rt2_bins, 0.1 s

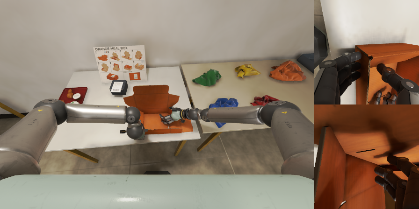R 566 -52 38, 34 75 -57, -93 37 -6, 46, tips 0 -40 145, 23 48 145, 0 23 146, -23 23 146. L 430 111 59, 39 5 -92, 92 1 39, 31, tips 0 30 144, 23 -19 146, 0 -19 146, -23 -19 146. Base. Head 0 54. Camera 124 -2 777, 58 0 -81, 0 -100 0

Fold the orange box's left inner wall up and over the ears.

0 128 128 128 128 128 128 192 128 128 128 128 128 128 128 128 128 128 128 128 128 128 128 128 128 128 222 128 127 128 128 128 128 128 128 128 128 128 128 128 128 128 128 128
